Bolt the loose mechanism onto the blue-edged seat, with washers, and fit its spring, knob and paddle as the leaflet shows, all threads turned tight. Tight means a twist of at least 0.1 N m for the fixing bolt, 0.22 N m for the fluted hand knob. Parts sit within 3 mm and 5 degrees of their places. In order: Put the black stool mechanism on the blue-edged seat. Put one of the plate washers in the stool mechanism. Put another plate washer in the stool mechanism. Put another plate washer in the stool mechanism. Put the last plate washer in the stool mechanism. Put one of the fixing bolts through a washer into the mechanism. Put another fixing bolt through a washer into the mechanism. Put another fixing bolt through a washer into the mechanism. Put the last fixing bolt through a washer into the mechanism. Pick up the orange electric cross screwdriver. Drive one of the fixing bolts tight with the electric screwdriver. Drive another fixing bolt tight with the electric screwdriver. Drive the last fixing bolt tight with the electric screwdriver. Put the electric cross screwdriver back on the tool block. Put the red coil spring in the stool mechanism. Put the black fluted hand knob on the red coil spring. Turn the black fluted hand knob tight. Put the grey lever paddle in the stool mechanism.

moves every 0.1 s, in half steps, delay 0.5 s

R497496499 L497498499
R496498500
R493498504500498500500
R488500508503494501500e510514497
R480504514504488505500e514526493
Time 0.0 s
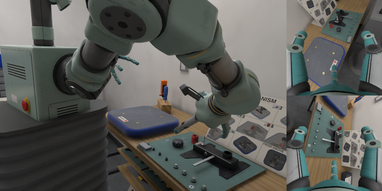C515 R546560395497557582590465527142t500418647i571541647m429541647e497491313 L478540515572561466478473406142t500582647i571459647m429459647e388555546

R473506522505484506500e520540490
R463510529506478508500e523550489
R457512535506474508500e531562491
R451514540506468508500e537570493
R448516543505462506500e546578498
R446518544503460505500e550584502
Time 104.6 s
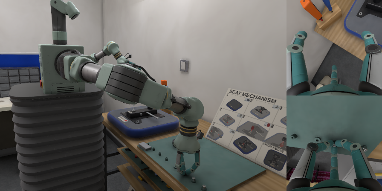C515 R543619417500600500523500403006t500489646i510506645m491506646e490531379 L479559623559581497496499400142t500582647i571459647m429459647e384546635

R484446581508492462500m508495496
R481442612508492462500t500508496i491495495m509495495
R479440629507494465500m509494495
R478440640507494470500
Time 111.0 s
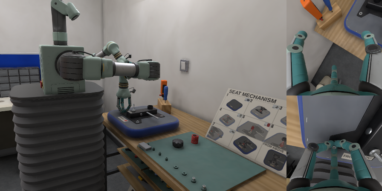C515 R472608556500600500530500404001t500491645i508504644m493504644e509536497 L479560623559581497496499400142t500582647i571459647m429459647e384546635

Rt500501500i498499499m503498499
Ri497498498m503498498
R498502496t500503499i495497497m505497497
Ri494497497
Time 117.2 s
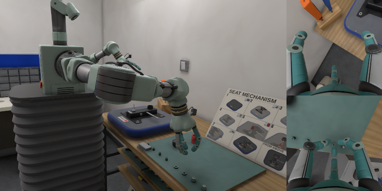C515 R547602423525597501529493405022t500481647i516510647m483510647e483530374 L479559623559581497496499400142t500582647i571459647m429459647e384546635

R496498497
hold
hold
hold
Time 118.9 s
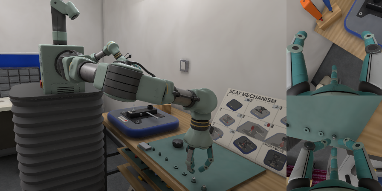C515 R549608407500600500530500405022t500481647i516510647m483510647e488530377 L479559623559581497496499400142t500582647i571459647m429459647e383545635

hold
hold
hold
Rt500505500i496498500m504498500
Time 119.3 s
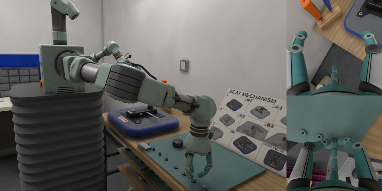C515 R549615407500600500530500405022t500481647i516510647m483510647e489530379 L479559623559581497496499400142t500582647i571459647m429459647e383545635

Rt500506500i495497500m504497500
Rm505497500
Rt500502499i498499499m502499499
Rt500507497i492495496m508495496
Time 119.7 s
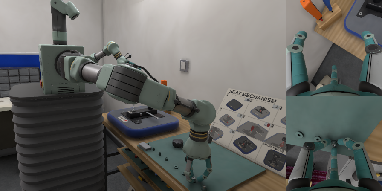C515 R549618407500600500530500405022t500481647i516510647m483510647e490531379 L479559623559581497496499400142t500582647i571459647m429459647e383545635

Rt500501500i498499500m502499500
Rt500505498i494496497m506496497
Rt500510495i487493492m513493492
Rt500513493i484491489m516491489
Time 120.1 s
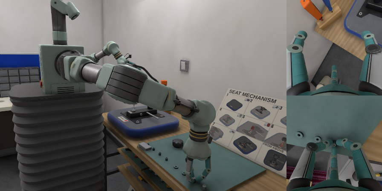C515 R549618407500600500530500405012t500487647i512507647m487507647e490531379 L479559623559581497496499400142t500582647i571459647m429459647e383545635

Rt500510494i487493492m513493492
Rt500508496i488493493m512493493
Ri489494493m511494493
Rm512494493
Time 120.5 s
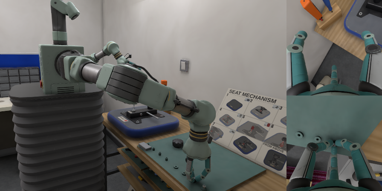C515 R549618407500600500530500405007t500489646i510506646m490506646e490531379 L479559623559581497496499400142t500582647i571459647m429459647e383545635

hold
hold
R496484502i489494494m511494494
R496472502501500497500
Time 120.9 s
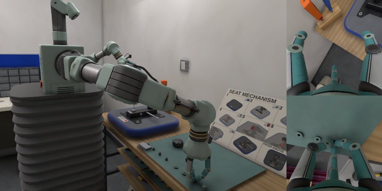C515 R549618407500600500530500405005t500490645i509505645m490505645e490531379 L479559623559581497496499400142t500582647i571459647m429459647e383545635

R495462507499500489500
R495458518501500479500t500507496i490495494
R493456546500500469500
R491456578500498460500m510494494
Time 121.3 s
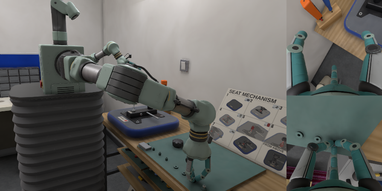C515 R549618407500600500530500405006t500490645i509505645m490506645e490531379 L479559623559581497496499400142t500582647i571459647m429459647e383545635

R490454607501498457500
R490452630504498458500t500508496i490495494m512494493
R490454643505500464500t500509496i489494494
R488456648506500471500e557484543 Le503500501
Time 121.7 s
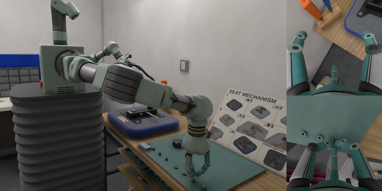C515 R549614408506600500530499404006t500490645i509505645m490506645e487531377 L479559623559581497496499400142t500582647i571459647m429459647e383545635

R489458650506502475500m512493493e571478559 Le506506499
R488460648507502479500t500508496e580476572
R488462648508502480500t500507496i490495494m510494494e583478582
R486466649511502486500t500506497i491495495m510495495e584480595
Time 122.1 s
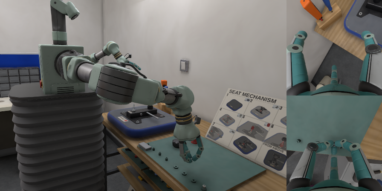C515 R549607423527596501529492405005t500490645i509505645m490505645e484530375 L479559623559581497496499400142t500582647i571459647m429459647e383545635

R487470651514502488500i492496495m509496495e582484598
R487474651519504493500t500506497i492496496e577484603
R487478651522508500500e572490610
R485484650525512506500
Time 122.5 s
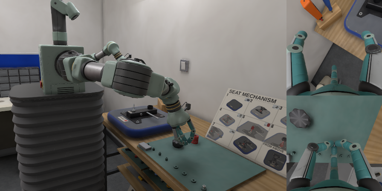C515 R548601446540592503528491404005t500490646i509505645m490505645e493528382 L479559623559581497496499400142t500582647i571459647m429459647e384546635

R487486651524518513500
R487488651522524518500t500505497
R486490652520528522500i492496496m508495496
R482494654514528524500
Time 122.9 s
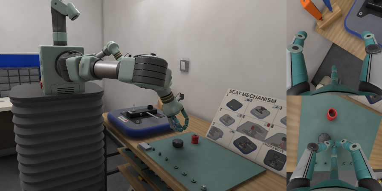C515 R547596470545589509526496403006t500490646i509506645m490506646e505525396 L479559623559581497496499400142t500582647i571459647m429459647e384546635

R475500653508526525500t500506497i491495495m509495495
R469506651502524526500t500507497i491494494m511495494
R464514649498520528500
R461518646495518527500
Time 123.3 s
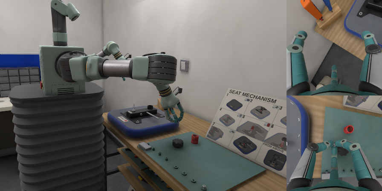C515 R545595493541590515516510402006t500490646i509506646m490506645e515524413 L479559623559581497496499400142t500582647i571459647m429459647e384546635

R458524641493514530500i491496495
R456528633489512532500
R463530612485512537500i492497496m509494495
R471530586484510539500
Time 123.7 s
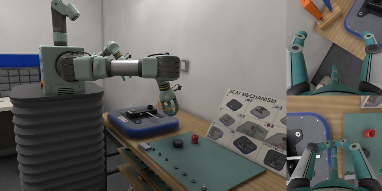C515 R541596516530594514500514401006t500489645i509505645m490506646e522526436 L479560623559581497496499400142t500582647i571459647m429459647e384546635

R481522552488508530500
Rt500506497i493496496m509496495
R495504507
R497498499t500505497
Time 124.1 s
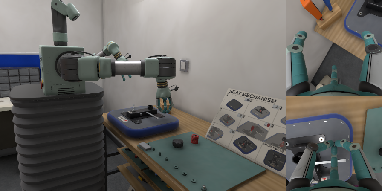C515 R535600538515599507490509401006t500490646i509505645m490506646e522528461 L479560623559581497496499400142t500582647i571459647m429459647e384546635

hold
hold
Rt500507497i492495496m510495495
Rt500508496i490494494m512494493
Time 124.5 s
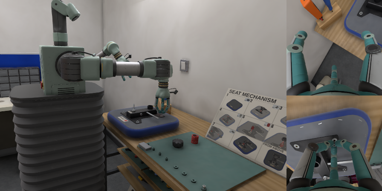C515 R532604547500600500486500401006t500490646i509506645m490505646e519532477 L479560624559581497496499400142t500582647i571459647m429459647e384546635

R500498496i489494494
R499498494
Ri490495494m511495494
R499498494
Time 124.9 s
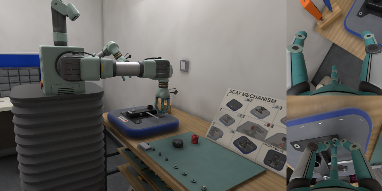C515 R532604547500600500485500401006t500489645i509506645m490505645e519532478 L479560623559581497496499400142t500582647i571459647m429459647e384546635

Rt500507497i491495495m510495494
hold
hold
R498506496i491496495
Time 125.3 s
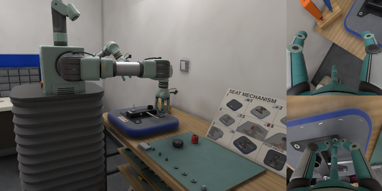C515 R532604547500600500485500401005t500490645i509505645m490505645e519532478 L479560623559581497496499400142t500582647i571459647m429459647e384546635

R500514496t500506496i492496495m509495495
R500520496t500506497i492497496m508496496
R500520496t500505497
Rt500507497i491495495m510495495
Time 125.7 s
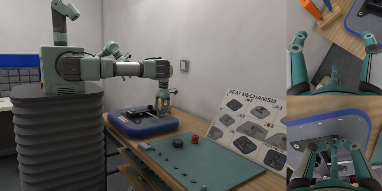C515 R532604547500600500485500401006t500489646i509505645m490506645e519532477 L479560623559581497496499400142t500582647i571459647m429459647e384546635

Rt500507496i490494494m511494493
hold
Rm511494494
Rt500508496m511494494
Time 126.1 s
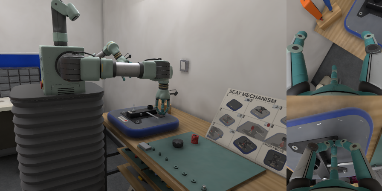C515 R532606546500600500485500401006t500490645i509506645m490506645e519533477 L479560623559581497496499400142t500582647i571459647m429459647e384546635

Rt500510495i487493492m513493492
Rm514493491
R497502499
R498504501
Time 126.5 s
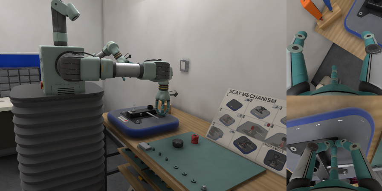C515 R532607546500600500485500401005t500490645i509506645m490505645e519534478 L479560623559581497496499400142t500582647i571459647m429459647e384546635

R497506499m514493492
hold
R497504495
hold
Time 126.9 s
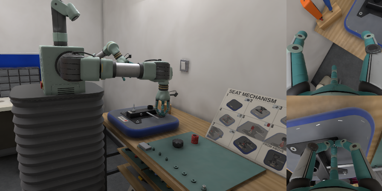C515 R532607546500600500485500401005t500490645i509505645m490505645e519534478 L479560623559581497496499400142t500582647i571459647m429459647e384546635

R500504496
hold
hold
hold
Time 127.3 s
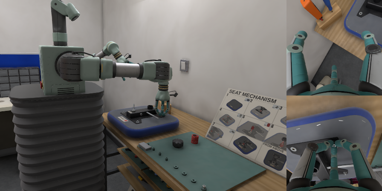C515 R532608547500600500485501401005t500490645i509505645m490505645e518535478 L479560623559581497496499400142t500582647i571459647m429459647e384546635

hold
R498500496
R498498496t500508496i491495495m511495494
R498496496t500503499i497498499m504498498
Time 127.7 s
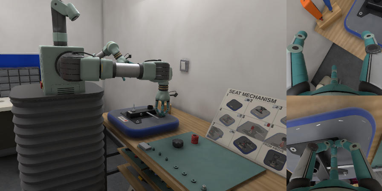C515 R532608547500600501485501401005t500490645i509505645m490505645e518535478 L479560623559581497496499400142t500582647i571459647m429459647e384546635

Rt500499500i501500500m499500500
Rt500498500i502501500m498501500
Rt500497500i503502500m497501500
Rt500496500i503502500m497502500
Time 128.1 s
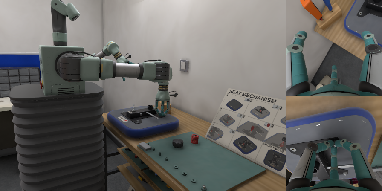C515 R532608547500600501485501401005t500490645i509505645m490505645e518535478 L479560623559581497496499400142t500582647i571459647m429459647e384546635

Rt500494500i505503500m495503500
Ri504503501m496503501
Rt500496501i504502501
hold
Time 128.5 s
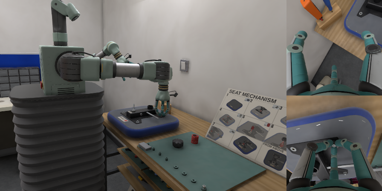C515 R532608547500600500485500401009t500487646i511506645m488506645e518534478 L479560623559581497496499400142t500582647i571459647m429459647e384546635

hold
Ri501501501
hold
hold
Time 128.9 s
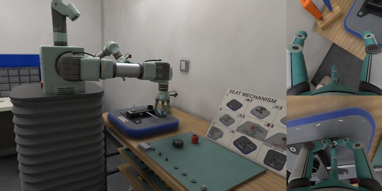C515 R532608546500600500485500401020t500482646i515509645m484509646e518535478 L479560623559581497496499400142t500582647i571459647m429459647e384546635

R498478496m499501500
R498462496500502500500
R499458498500516500500
R499468498500532500500
R499478498500546500500
R499484498500552500500
R499486498500554500500
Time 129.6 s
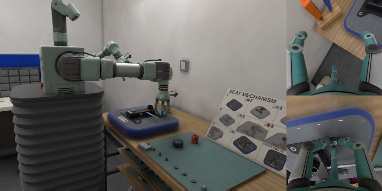C515 R532607546500600500485500401024t500480647i517510647m483510646e518534478 L479560623559581497496499400142t500582647i571459647m429459647e384546635

R499488498500554500500
R499488498500554500500
R499490498500554500500
R500490500500554500500
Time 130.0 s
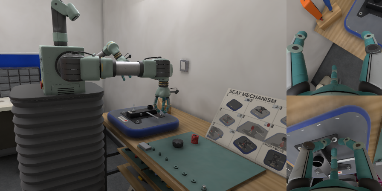C515 R532602547500600500470500405024t500480647i517510647m483510646e519531477 L479560623559581497496499400142t500582647i571459647m429459647e384546635

R499492498500554500500
R499492498500554500500
R499492498500554500500
R500492500500554500500
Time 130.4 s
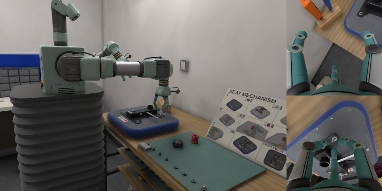C515 R532600547500600500444500417024t500480647i517510647m483510646e519531477 L479560623559581497496499400142t500582647i571459647m429459647e384546635

R498492501500554500500
R496494502500554500500
R496496502500554500500
R496498502500554500500
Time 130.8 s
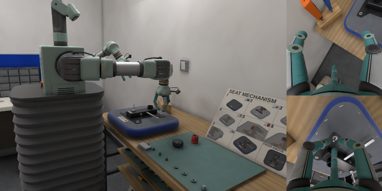C515 R532599547500600500423500436024t500480647i517510647m483510646e519532478 L479560623559581497496499400142t500582647i571459647m429459647e384546635

R496498502500554500500
R495502503500554500500
R493504504500552500500
R490512507500552500500
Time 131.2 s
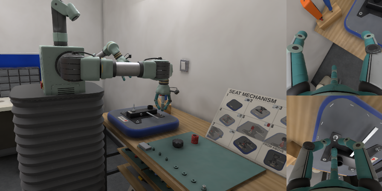C515 R532599548500600500408500461024t500480647i517510647m483510646e518532478 L479560623559581497496499400142t500582647i571459647m429459647e384546635

R488520508500548500500
R488528508500536500500
R491532504
R494524501
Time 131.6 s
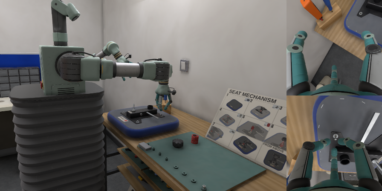C515 R532599548500600500401500488024t500480647i517510647m483510646e518533479 L479560623559581497496499400142t500582647i571459647m429459647e384546635

hold
hold
hold
hold
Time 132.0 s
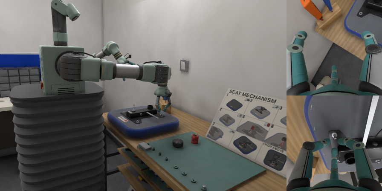C515 R530602550500600500401500512024t500480647i517510647m483510646e517536480 L479560623559581497496499400142t500582647i571459647m429459647e384546635

R498504496t500502500i498499500m502498500
R499510498t500505498i493496497m505497498
R499514498t500502500i498499500m502499500
R499516498t500506498i493496497m506496497
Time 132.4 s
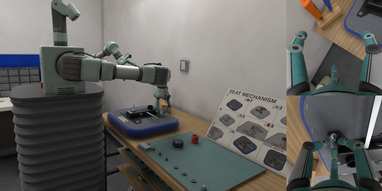C515 R530605550500600500401500514024t500480647i517510647m483510646e517539481 L479560623559581497496499400142t500582647i571459647m429459647e384546635

Rt500499501i502501501m499500501
hold
R499500498
R501498497m499501501
R502498499
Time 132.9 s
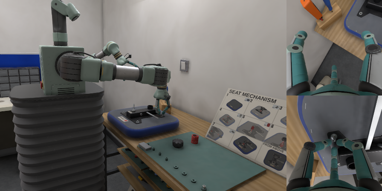C515 R530607551500600500401500514017t500483646i514508646m486508646e517540481 L479560623559581497496499400142t500582647i571459647m429459647e384546635

R504498498
hold
hold
R498498496t500499500
